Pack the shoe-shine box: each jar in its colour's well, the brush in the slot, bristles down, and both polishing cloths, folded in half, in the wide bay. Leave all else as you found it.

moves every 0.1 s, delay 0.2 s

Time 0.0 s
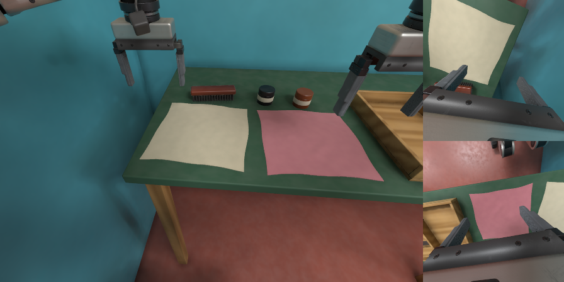C544 R571550317500600500400500501110e608485256 L468555354500600500400500501110e423510300

hold
R500498500 L500498500
R500493500e500493500 L500493500e500493500
R500485500e500484500 L500485500e500485500
R500479500e500479500 L500478500e500479500
R500474500e500478499 L500474500e501477500
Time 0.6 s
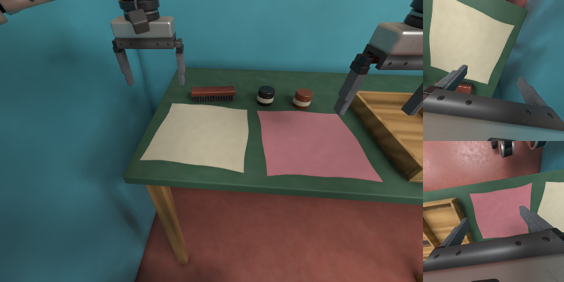C544 R571549317500600500400500501110e608485256 L468554354500600500400500501110e423510299

R500475500e500478499 L500475500e501477500
R500476500e499478500 L500477500e501478500
R500480500e500479500 L500481500e500480500
R500480500e500479500 L500480500e500479500
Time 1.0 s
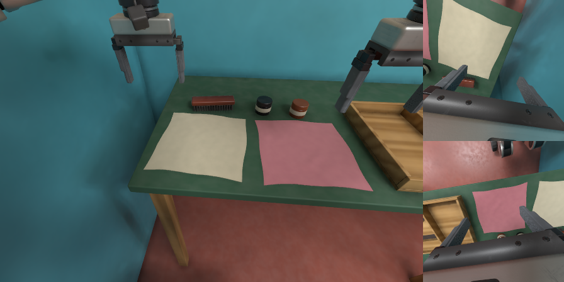C544 R571548317500600500400500501110e608485256 L468553355500600500400500501110e423509299

R500481500e500479500 L500480500e500479500
R500480500e500479500 L500479500e500479500
R500479500e500479500 L500479500e500479500
R500479500e500480500 L500480500e500480500
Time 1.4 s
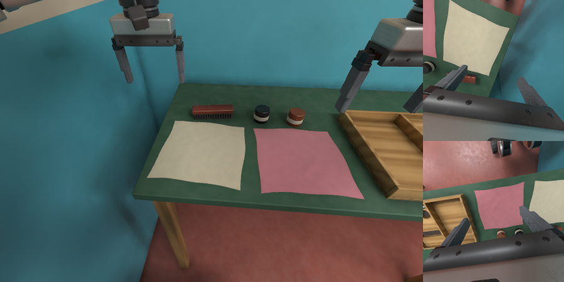C544 R571548317500600500400500501110e608485256 L468553355500600500400500501110e423509299

R500481500e500481500 L500481500e500481500
R500486500e501482501 L500485500e499483500
R500492500e501487501 L500492500e498488500
hold
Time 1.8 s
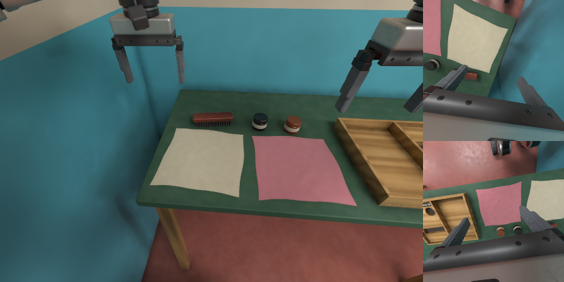C544 R571548317500600500400500501110e608485256 L468553354500600500400500501110e423510299

hold
hold
hold
hold
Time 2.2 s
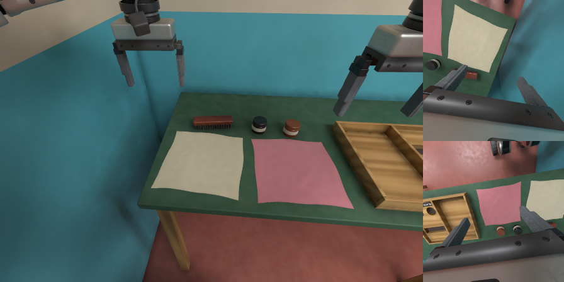C544 R571550317500600500400500501110e608485256 L468555354500600500400500501110e422510299

B500500497
B500500491
B500500482
B500500472
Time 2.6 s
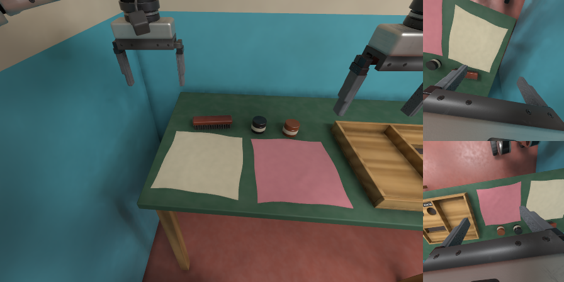C544 R571549317500600500400500501110e608485256 L468555354500600500400500501110e423510299

R501500499 L501500500 B500500462
B500500454
L501500500 B500500447
L501499500 B500500440
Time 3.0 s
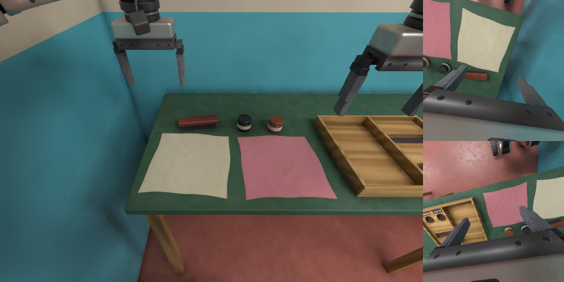C544 R571549317500600500400500501110e608485256 L468555354500600500400500501110e423510300

B500500434
R501500500 B500500428
L501500500 B500500424
B500500421
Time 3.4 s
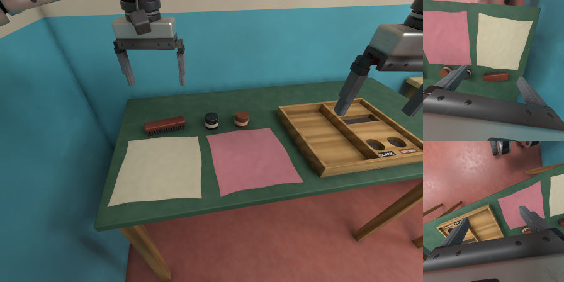C544 R571549317500600500400500501110e608485256 L469554355500600500400500501110e423510300

B500500419
B500500418
B500500418
B500500419
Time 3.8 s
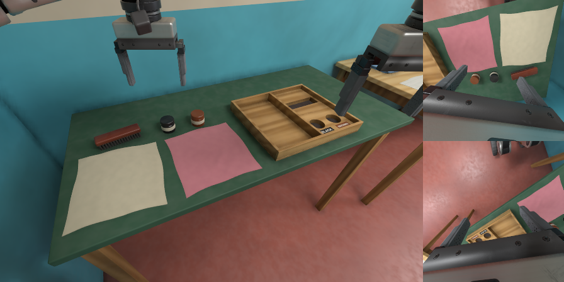C544 R571549317500600500400500501110e608485256 L469555355500600500400500501110e423510300

B500500421
B500500425
B500500430
B500500435
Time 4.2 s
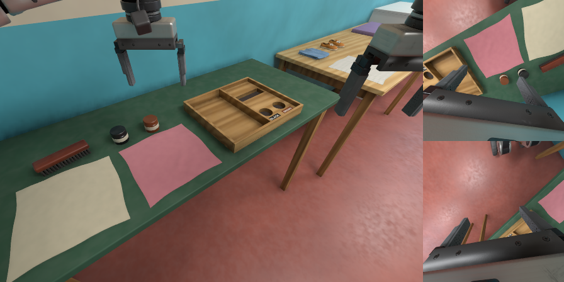C544 R571549317500600500400500501110e608485256 L469555355500600500400500501110e423510300

L499500500 B500500441
B500500448
B500500456
R499500500 L499500500 B500500464
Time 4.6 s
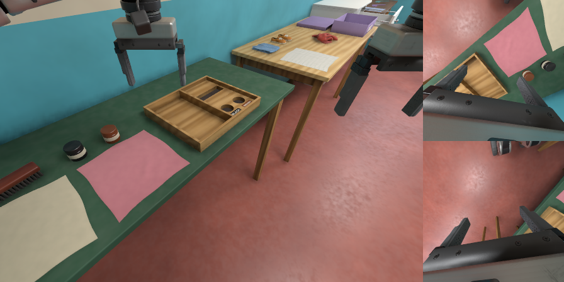C544 R571549317500600500400500501110e608485256 L469555355500600500400500501110e423510300

B500500473
B500500483
R499500501 L498500500 B501500492
B506500498
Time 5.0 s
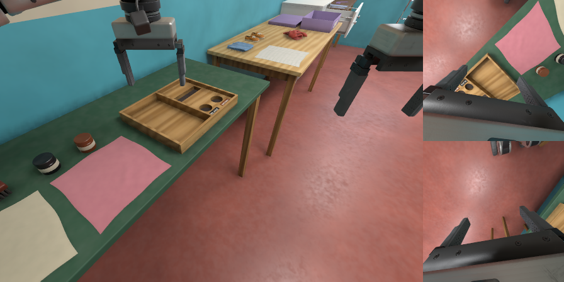C544 R571549317500600500400500501110e608485256 L468555355500600500400500501110e423510300

L499500500 B516500500
B529500499
R500501502 L501501502 B542500498
B552500497
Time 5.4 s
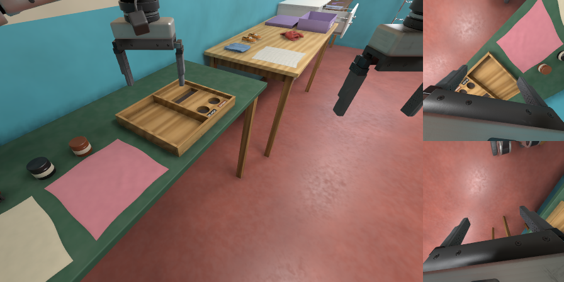C544 R571549318500600500400500501110e608485257 L468554355500600500400500501110e422510300

B559500497
B563500497
B563500497
B560500497
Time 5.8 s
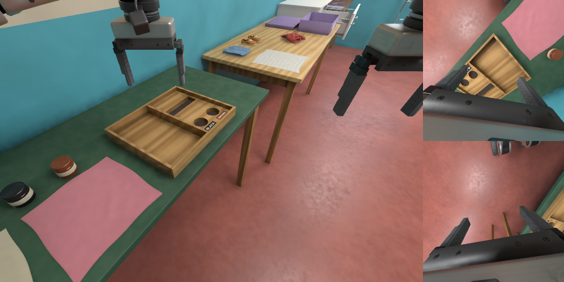C544 R571549317500600500400500501110e608485256 L468554354500600500400500501110e423510300

B554500497
B546500497
B535500498
B522500499
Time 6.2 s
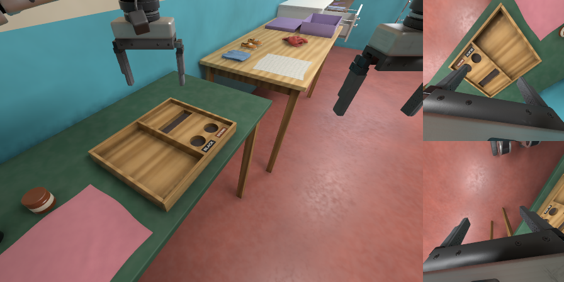C544 R571549317500600500400500501110e608485256 L468555354500600500400500501110e423510299

B509500500
B501500504
B499500510
B500500518
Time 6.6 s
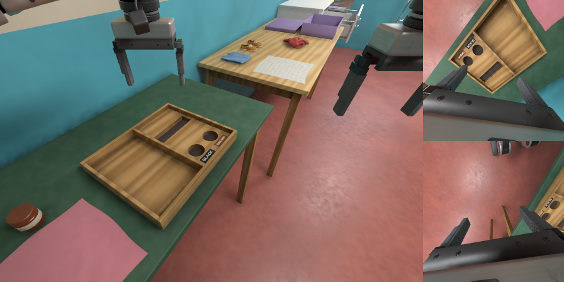C544 R571549317500600500400500501110e608485256 L468554354500600500400500501110e423510299

B501500526
B501500533
R499500500 L499500500 B502500539
L499500500 B502500546
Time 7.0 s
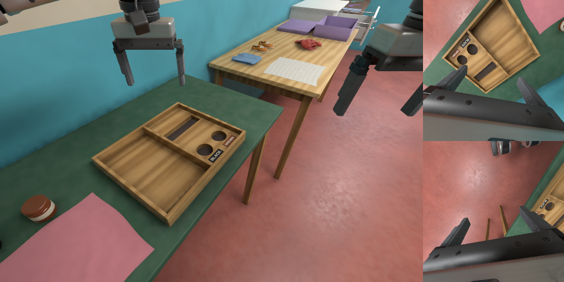C544 R571549317500600500400500501110e608485256 L468554354500600500400500501110e422510299

B502500553
L499500500 B502500558
R499499500 L499500499 B502500563
B502500568
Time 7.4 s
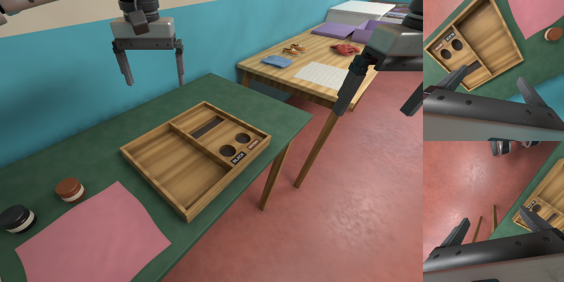C544 R571549318500600500400500501110e608485256 L468554354500600500400500501110e422510299

B502500573
B502500576
B503500579
R500500500 B503500582
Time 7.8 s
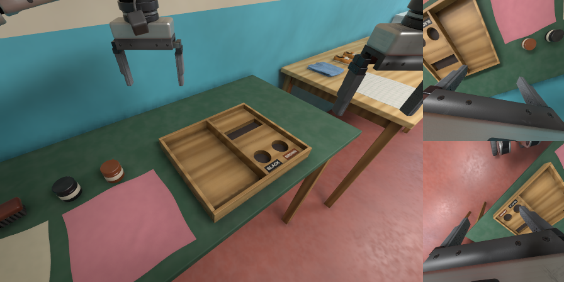C544 R571549318500600500400500501110e607485256 L468555354500600500400500501110e422510299

B503500584
B502500584
B502501584
B503501584
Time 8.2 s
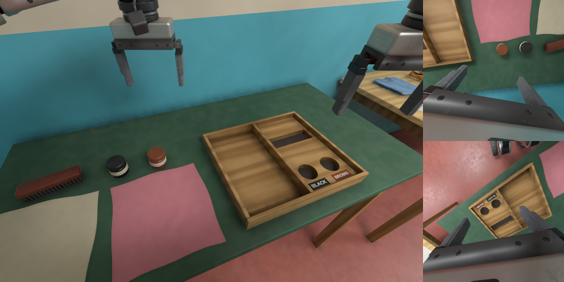C544 R571549318500600500400500501110e607485256 L468555354500600500400500501110e422510299

L499500500 B503500584
B502500582
B502500580
B502500576
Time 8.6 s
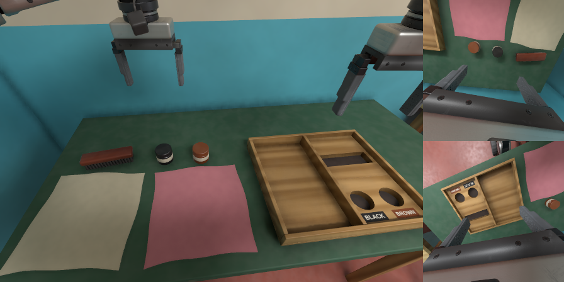C544 R571549318500600500400500501110e607485256 L467555354500600500400500501110e422510299

B502500573
L501500500 B502500569
B502500564
B502500558
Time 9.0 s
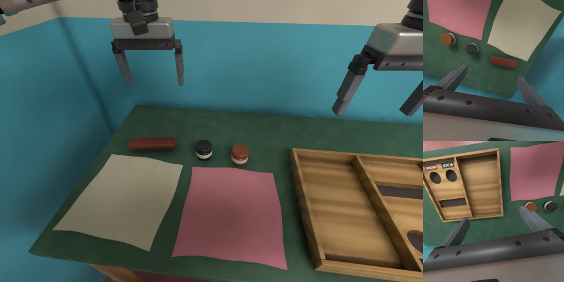C544 R571549318500600500400500501110e607485257 L468555354500600500400500501110e422510299

B502500553
B502500547
L501500500 B501500541
R501500500 B501500533
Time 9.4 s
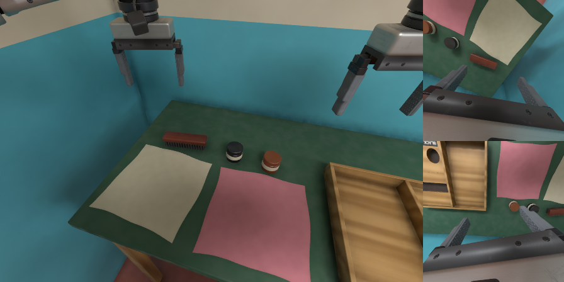C544 R571549318500600500400500501110e608485257 L468555354500600500400500501110e422510299

R501500499 B501500526
B501500519
B500500512
R501500500 L501500500
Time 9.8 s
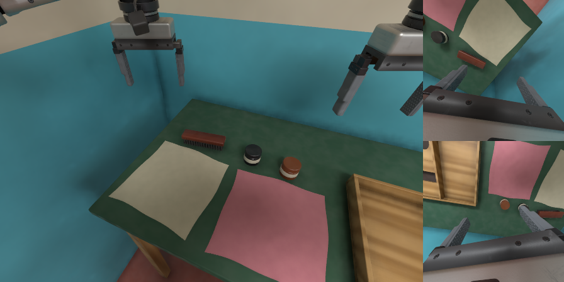C544 R571549317500600500400500501110e608485256 L468555354500600500400500501110e422510299

hold
hold
R500500500
hold
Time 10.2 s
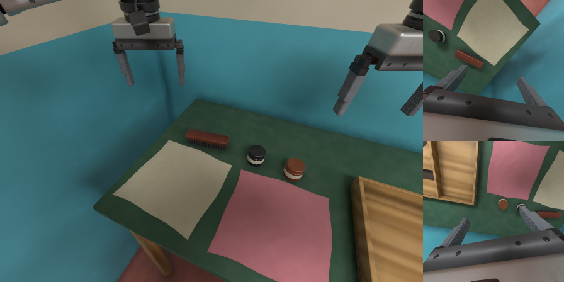C544 R571549318500600500400500501110e608485256 L468555354500600500400500501110e422510299

hold
R500501500500501500460 L499500499500501500460
R499504501500504500460 L495502495500504500460
R499507502499508501460 L490505490500508500470
R498511503499512501500 L485508485500513500500
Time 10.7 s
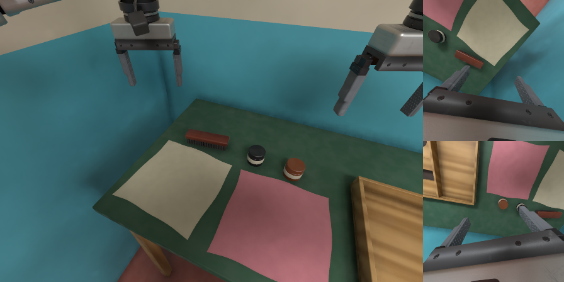C544 R571550318500600500400500504078e608485256 L467555354500600500400500504070e421510299

R497514504499516501500 L481509481500517500500
R497516505499518502500 L479510479500519500500
R497516505499518502500e500506508 L478510479500519500500
R497516505499518502500e503509509 L479510478499519500500
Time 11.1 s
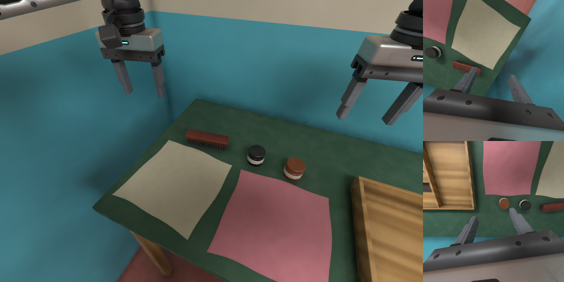C544 R570556319498600499403498525069e606485259 L460559346500600501404500527069e410513295

R497516505499519502500e502508509 L479510478499519500500
R497516505499519501500 L479510478500519500500
R497516505499518501500 L478511479500519500500
R497516505499518502500e500507508 L478510479499519500500
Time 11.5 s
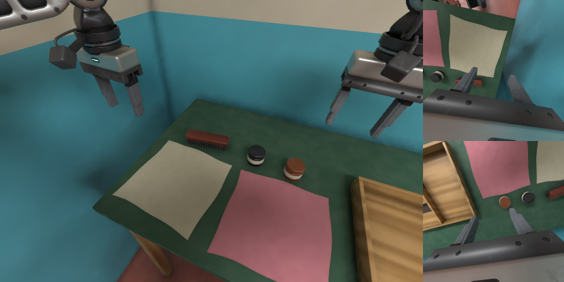C544 R569563321495600498414497551069e606488263 L450563337500600500415500553069e398516288

R498516505499518502500e504511507 L479510478499518500500
R498516505499518502500e502509507 L479510478500518500500
R497515505499518502500e499505507 L478510478500519500500
R496516505499518501500 L478510479500519501500
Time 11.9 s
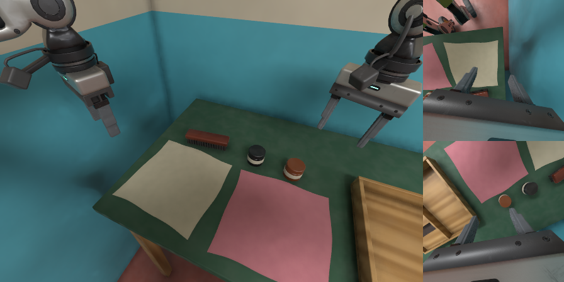C544 R567569324492600498431496572069e607491266 L441567327500600500433500574069e388520279

R497516505499518501500 L479511479500519501500
R497516505499518502500e500507507 L479511478499519500500
R497516505499518502500e503511507 L478510478499519500500
R498516505499518502500e501510507 L478510478500519500500
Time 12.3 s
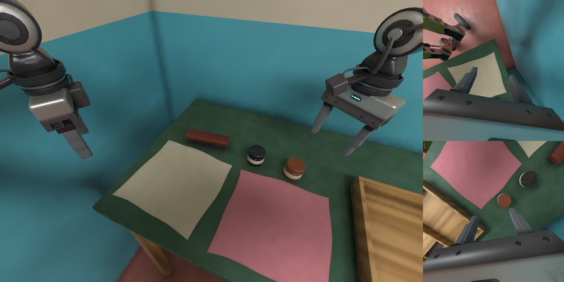C544 R566576326489599499453496588069e606493270 L432572318500600500457500590069e380523268

R498516505499519502500e498505507 L479510479500519500500
R497516505499519502500e496503508 L479510479500519500500
R497516505499518501500e495503508 L478510479500519501500
R497516505499518501500 L478511478499519501500
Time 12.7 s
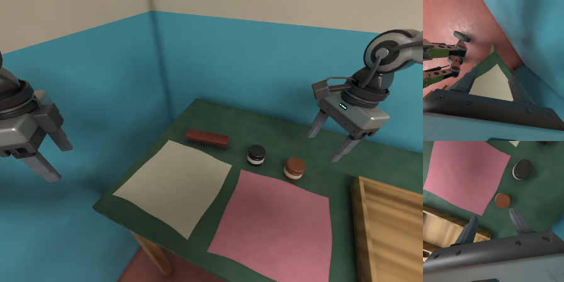C544 R565584328486599500479497598069e605496273 L423576309500600501484500599069e374527256

R497516506499518502500 L479510478499519500500
R497516506499518502500 L479510479500518500500
R497516506499518502500e497507508 L481509481500517500500
R497516507499517501500e500511508 L485507484500514500500
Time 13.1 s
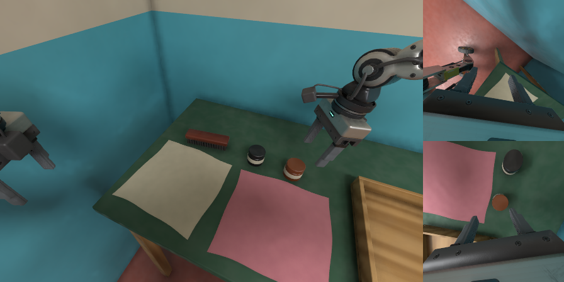C544 R564590330484599503506498600069e603497276 L413581300500600500512500599069e370530242

R496517508499514501500 L489505489500510500500
R495518510500509501500 L494503494500505500500
R494517510
R497511507500500500500
